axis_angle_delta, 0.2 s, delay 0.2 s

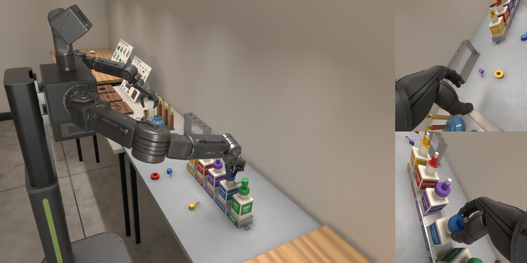R 539 -407 154, -2 -2 -100, 84 55 -3, 31, tips 12 17 104, 20 62 105, 5 61 105, -8 33 52, -17 33 47. L 453 268 203, 0 0 -100, -87 50 0, 45, tips 12 -11 104, 20 -68 105, 5 -68 106, -8 -34 55, -18 -33 50. Base. Camera -47 -1177 829, 43 78 -45, 88 -47 4

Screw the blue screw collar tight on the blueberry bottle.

right position: -0.1 0.1 0.0; rotation: 0.00 -0.02 -1.00 47.8; gripper: 1.6; thumb: 0.2 1.4 -0.3; index: -0.1 -0.9 -0.2; middle: 0.0 -0.8 -0.2; ring: -0.1 0.0 -0.3; little: 0.0 0.0 -0.2
left position: 0.0 0.0 0.0; gripper: 4.5; thumb: 0.0 0.0 0.0; index: 0.0 0.1 0.0; middle: 0.0 0.0 0.0; ring: 0.0 0.0 0.0; little: 0.0 0.0 0.0
base: 0.0 0.0 0.0
